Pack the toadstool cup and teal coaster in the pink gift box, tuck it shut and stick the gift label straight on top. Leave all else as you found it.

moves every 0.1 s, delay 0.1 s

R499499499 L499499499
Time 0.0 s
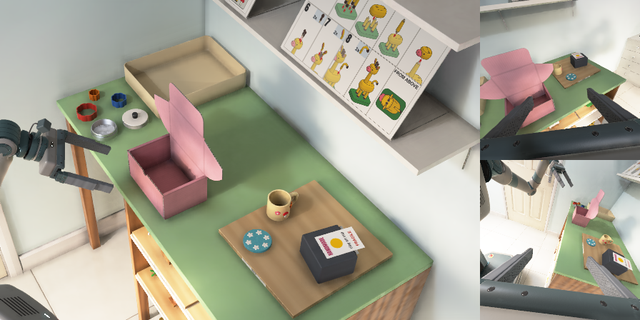C545 R532808421452553570575484564128e555838321 L429802545585551516519499402128e335843523

B502503501
B506509502
B513519504
B520529506
B526538508
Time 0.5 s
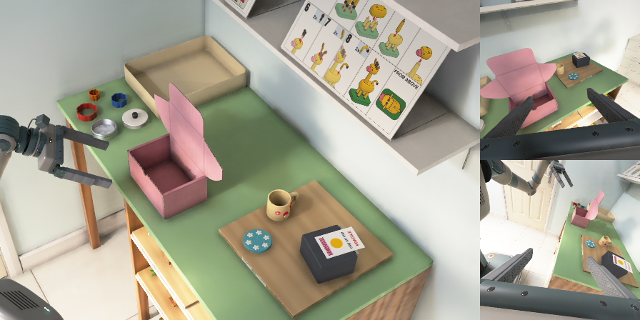C545 R531808427452553570575484564128e555838327 L427802550585551517520499402128e333843527

B530545510
B534551511
B536554511
B538556512
B538557513
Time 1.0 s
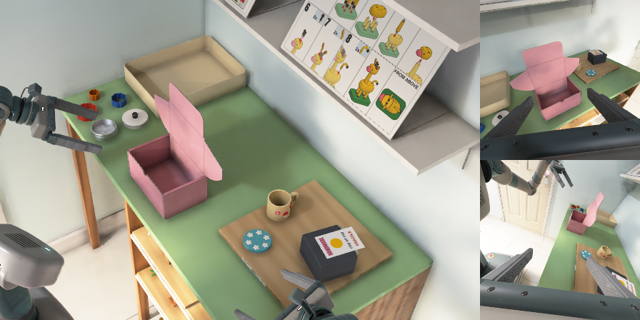C545 R523808463449553568572484567128e551838360 L415802582584551520523499403128e323843553

B537556512
B534552511
B531547510
B527540509
B522532507
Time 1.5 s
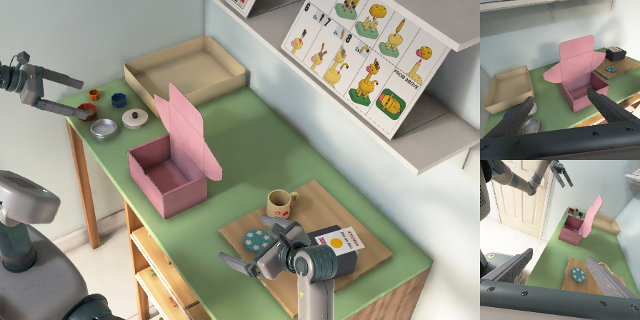C545 R513808500447554565569484570128e546838400 L400803615583551523527499404128e309843582

B516523505
B510514503
hold
hold
hold
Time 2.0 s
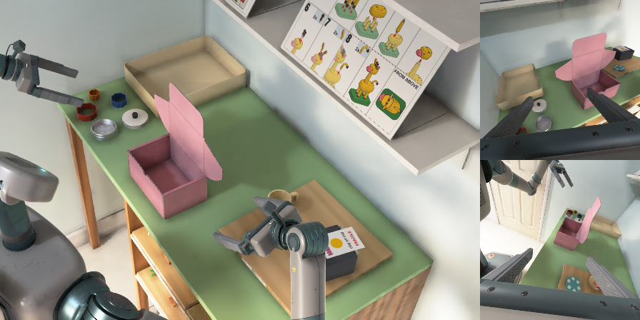C545 R510808512446554565569484571128e543838415 L395803625583551524528499404128e304843594

hold
hold
hold
hold
hold
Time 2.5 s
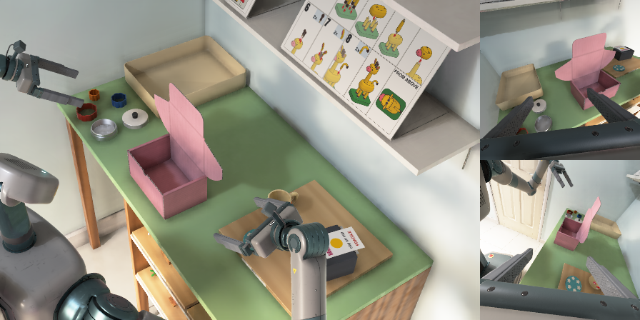C545 R510808512446554565569484571128e543838415 L396803625583551524529499404128e304843593

R503507505497505500500
R506517512493512500492
R511532523487522500500
R515543531482530500493
R518554537477537500500
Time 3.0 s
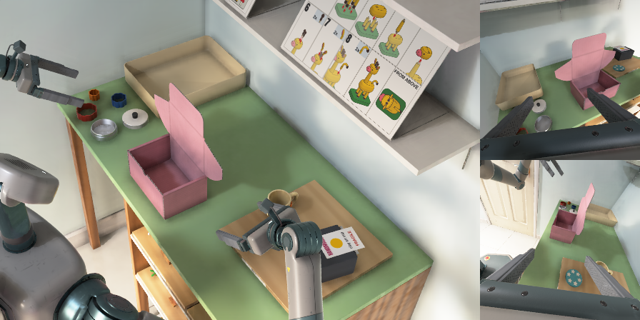C545 R513815517456560567579491561114e544838414 L396802625583551524529499404128e304843593

R521560541475542499493e505495536
R522563543473546499500e503500555
R522564542473546499495e499504569
R521560539474544499500e498497570
R518554534477540498500e499486562
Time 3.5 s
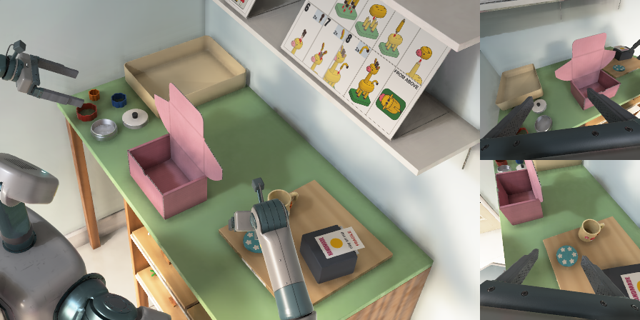C545 R522841534493584555600505505102e545836429 L396803625583551524529499404128e304843593

R515542526481533498500e501478548
R511531518486525498500e501479535
R507518509492515499500e500486522
R503508503496507499497e500493511
hold
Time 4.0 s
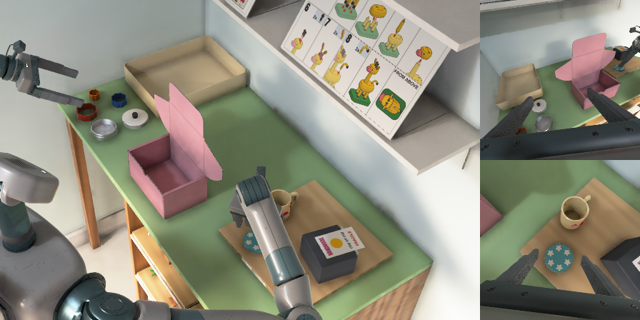C545 R527857543512594532594500465102e546830449 L396803625583551524529499404128e304843593

hold
R500499499
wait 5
R500499498
hold
hold
R500506499
R500513500
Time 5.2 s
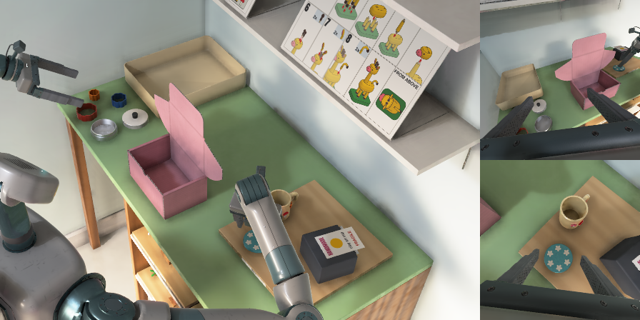C545 R527857543512594532594500465099e546829450 L396803625583551524529499404128e304843593

R500520500
R500522501
R500521500
R500519499
R500512499
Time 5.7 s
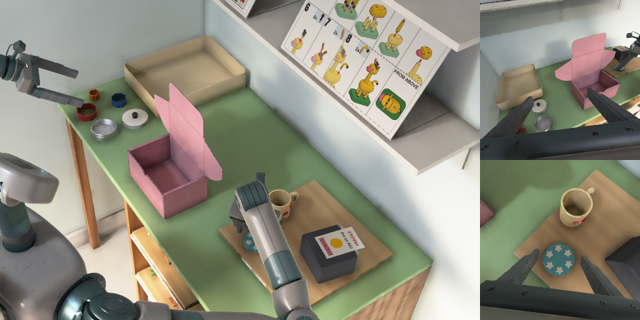C545 R527864544512594532594500465099e545833448 L396803625583551524529499404128e304843593

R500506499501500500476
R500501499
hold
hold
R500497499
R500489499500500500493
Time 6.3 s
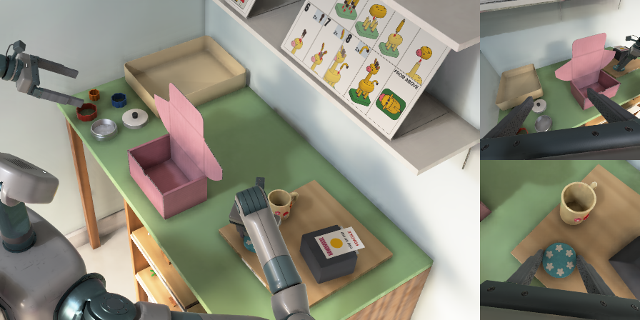C545 R528867544512594532594500465080e544835447 L396803625583551524529499404128e304843593

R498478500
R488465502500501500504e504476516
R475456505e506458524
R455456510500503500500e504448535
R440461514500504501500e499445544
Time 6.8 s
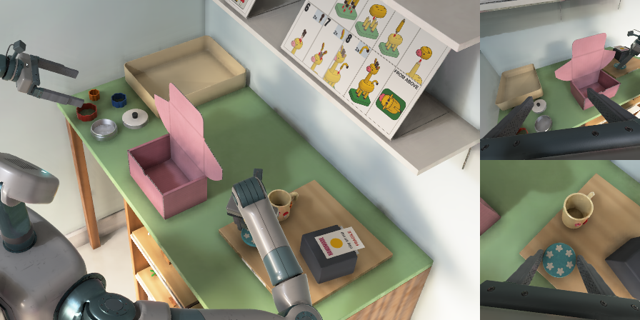C545 R524858545513594532593500464081e546828451 L396802625583551524529499404128e304843593

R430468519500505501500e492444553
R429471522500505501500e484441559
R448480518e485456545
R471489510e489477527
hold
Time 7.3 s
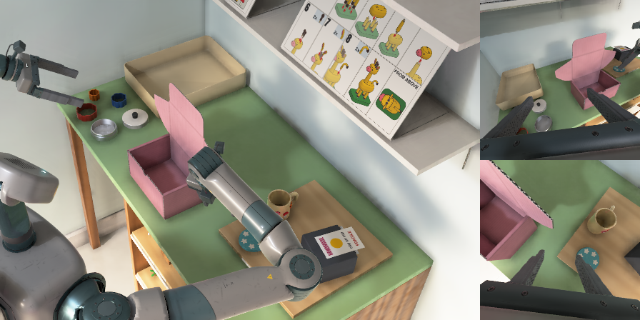C545 R498844554515594531591499458074e543804472 L395803625583551524529499404128e304843593

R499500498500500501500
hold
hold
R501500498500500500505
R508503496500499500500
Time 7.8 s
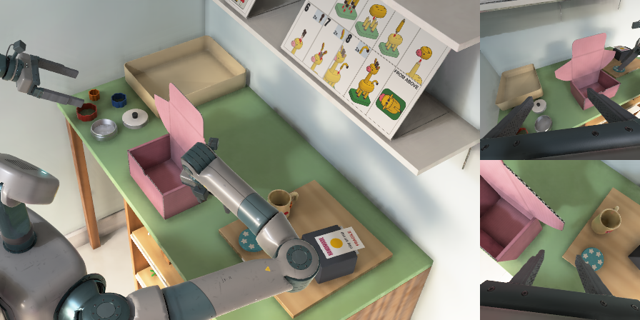C545 R496844554515594531590500457074e542803474 L396802625583551524529499404128e304843594

R519508493500499500509
R534515488500497500500
R546521484500496500508
R554525481500495500500
R555525480500496500504
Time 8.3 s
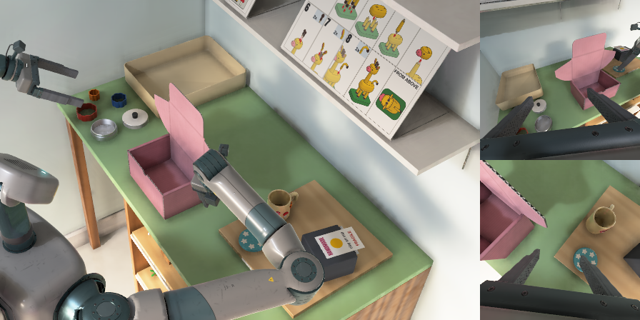C545 R505848551514594531592500460096e546806465 L396803625583551524529499404128e304843594

R547522483501497500500
R536516487501497500500
R521509492
hold
hold
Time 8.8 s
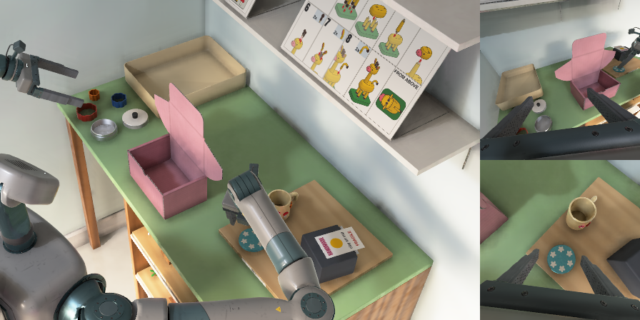C545 R523857545511594532594501465100e550812448 L396802625583551524529499404128e304843594

hold
hold
R501506499
R501513499
R501520499
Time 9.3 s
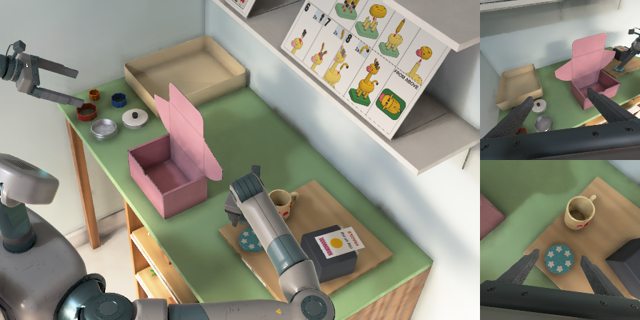C545 R524858545512594532594500465100e550812447 L396803625583551524529499404128e304843594

R501523499
R501522499
R501518499
R500512499
hold
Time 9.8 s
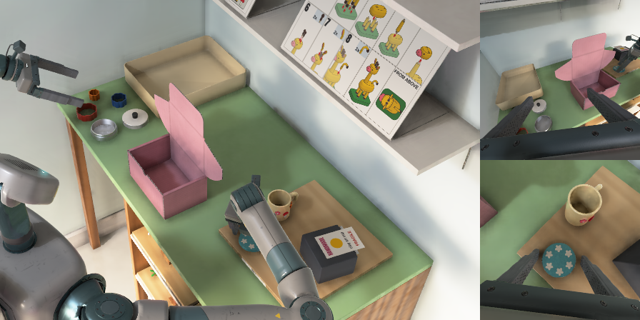C545 R525867545512594532594500465100e549817446 L396803625583551524529499404128e304843594

hold
R499500499500500500475
hold
hold
hold
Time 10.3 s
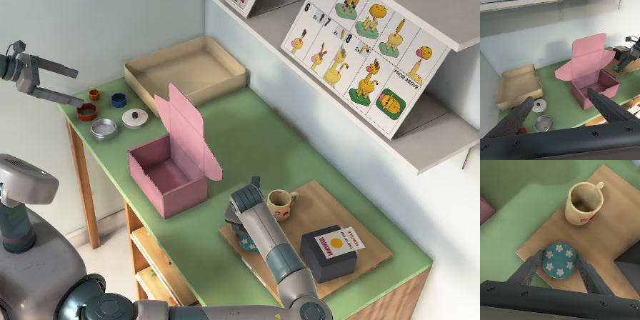C545 R524868545512594532594500465080e549818446 L396803625583551524529499404128e304843594

R500498499
R500490499500500500493e501492502
R499479500
R491466503500501500504
R479458508
R462458516500502500500
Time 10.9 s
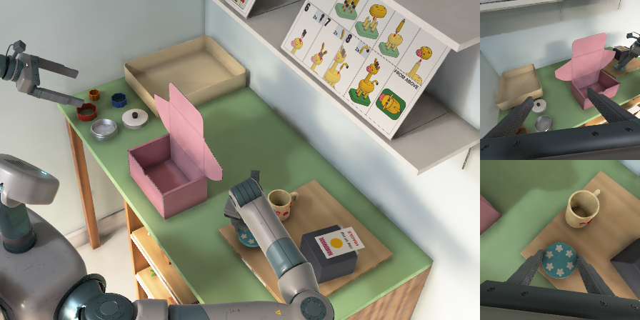C545 R522859546512594532593500464080e549813449 L396802625583551524529499404128e304843594

R447463523500502500500
R437468528500503500500
R433471530500503500500
R434474533500503500500e470479570 Le501501500
R435478537500503500500
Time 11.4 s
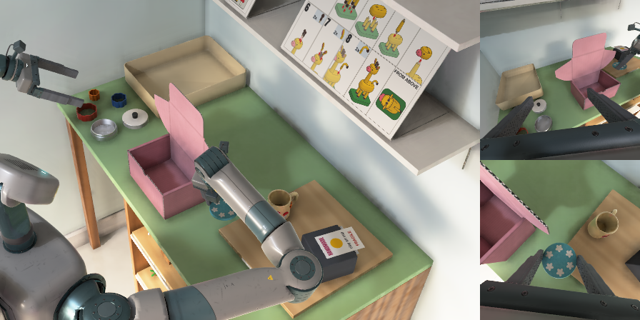C545 R500846557513594531592500461080e544806469 L396803625583551524529499404128e304843594

R438482543
R440487548501503501500e456474563
R444491553501503501500e452472559
R447495555501503500500
R452498554501502500500
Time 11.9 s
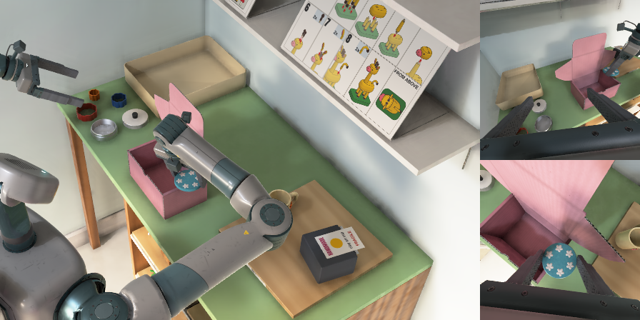C545 R476840577515594530590500457080e528796497 L396803625583551524529499404128e304843594

R458499550501502500500
R467499540502502500500
R476499529
R486499517502501500500
hold
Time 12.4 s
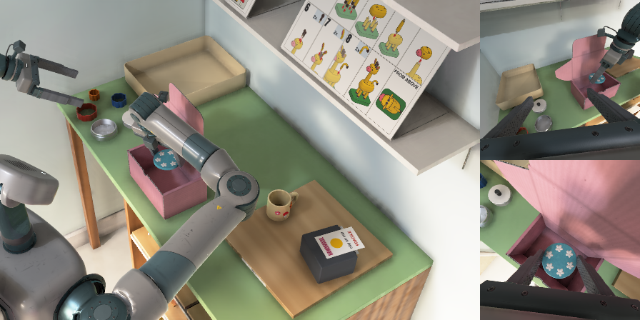C545 R460840596516594530589500454080e508792516 L396803625583551524529499404128e304843594

hold
hold
hold
R501507499
R501517499
R501532499
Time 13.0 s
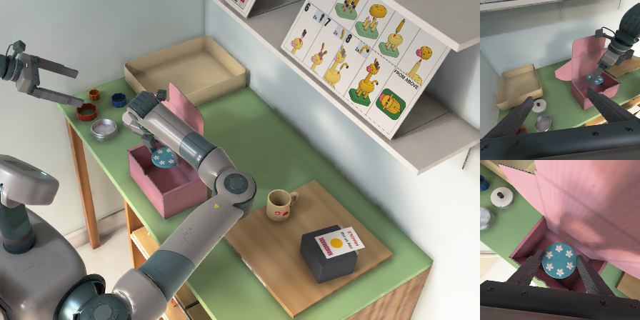C545 R460841597516594531589500454080e508793517 L396803625583551524529499404128e304843594

R501541499
R500547499
R500549498
R500543498
R500536498
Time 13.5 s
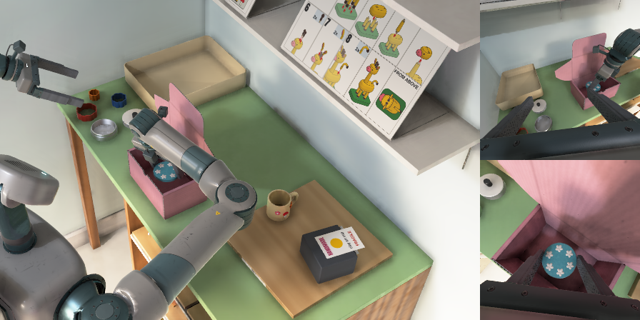C545 R460858597516594530589500454080e508803516 L396803625583551524529499404128e304843594

R500527499
R500520499
R500512499
hold
hold
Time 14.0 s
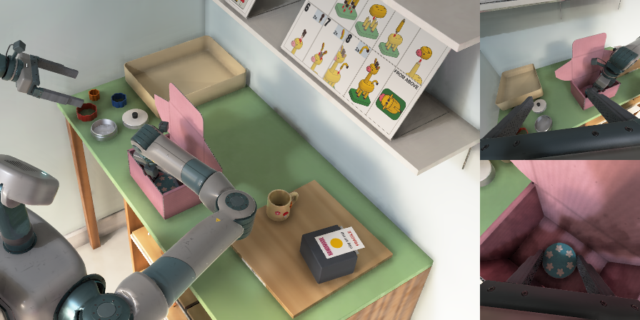C545 R460870597516594531589500454080e509810516 L396803625583551524529499404128e304843594

hold
hold
R500499498500500500510
R500499498500500500509
hold
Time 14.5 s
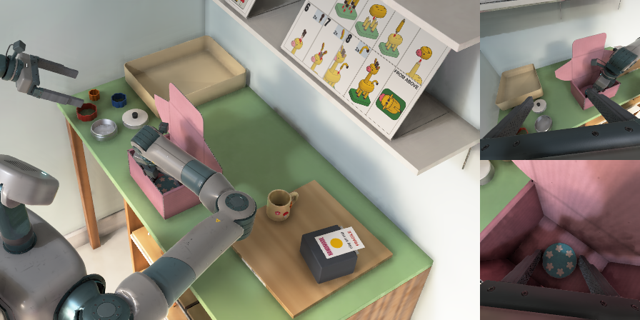C545 R460870597516594531589500454090e509811516 L396803625583551524529499404128e304843594

hold
R500493499 L504498499497501500492
R500483499 L509496501490502500500
R500467499 L519494503480504500483
R501451499 L529491505469506500500e523472524
R502438495 L538488507459508500479e541472531
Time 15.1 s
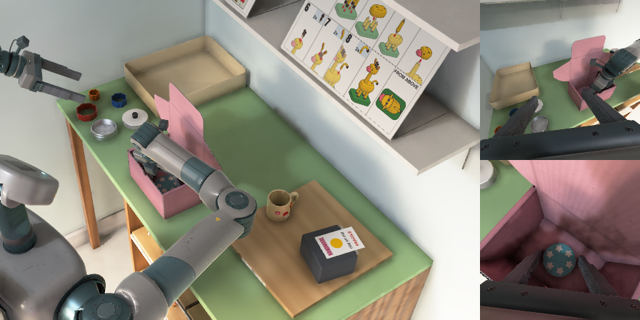C545 R460866597516594531589500454089e509808516 L398802626583553517527489404103e305840596

R505430489500499500500 L544485509452509500500e560476535
R512438473501497500500 L547482509448510500480e562475532
R521456453502494500500 L549479509447510500500e562476527
R529475436503491500500 L548477510446510500480e565479522
R533486427503490499500 L549477510446509501500e571484518
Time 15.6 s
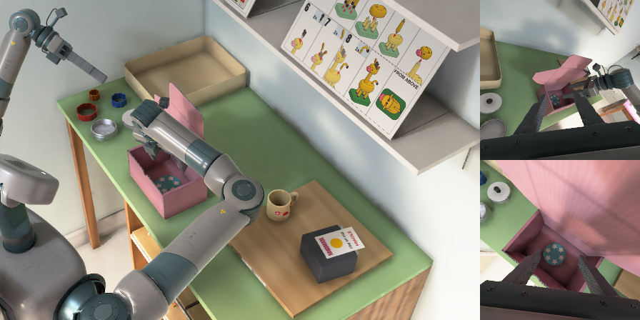C545 R463841591515593532590501457089e514794511 L416797630581550468515430430062e326828609

R536491425503490499503 L548478509446507505488e572487513
R538494426502490499500 L547481506447506510500
R544495431503489500500 L544484501449504517494
R553497440503487500500 L543488496452503524500
R563501455503486499500 L540491490455502530500
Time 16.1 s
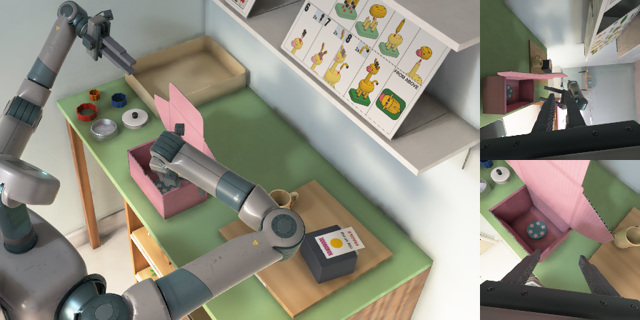C545 R477837561511591540596501471092e536794485 L436788633572517432522402498024e354821614

R572505474504486499500 L538494486458503535500
R576509495504487499500 L535496483461503538500
R577511513504488499500e514519448 L534497483462504539500
R575513526504489499500 L532497483463504539500
R573513533504490499500 L530497483465503537500
